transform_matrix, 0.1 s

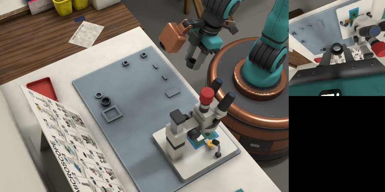R 627 134 278, 33 -1 -94, 8 100 2, 37. Camera 1164 743 1183, -30 -51 -80, -85 53 -2
matrix: -0.941 0.077 0.329 0.627 0.078 0.997 -0.008 0.134 -0.328 0.018 -0.944 0.278; gripper: 0.037

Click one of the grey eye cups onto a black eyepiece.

matrix: -0.904 0.049 0.425 0.601 0.050 0.999 -0.010 0.166 -0.425 0.013 -0.905 0.309; gripper: 0.027
